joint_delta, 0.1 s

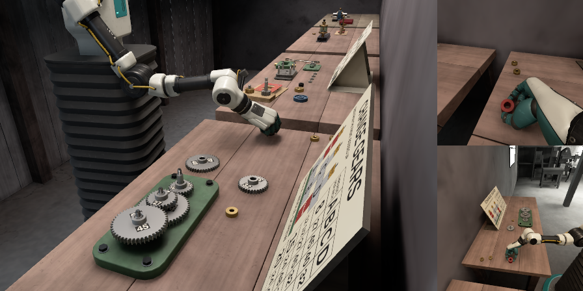R joints 25 -4 72 16 -52 22, 620 -117 880, 14 54 -83, 97 -25 0, 14, tips 15 26 124, 16 67 126, 6 44 73, -10 40 65, -21 39 58. Torso joints 438. Base. Camera 709 -1219 1354, -21 87 -44, 97 22 -3

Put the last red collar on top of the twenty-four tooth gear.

R500500503499498501486t501520494i502482494m500500497r500500497l501501497 B500500500
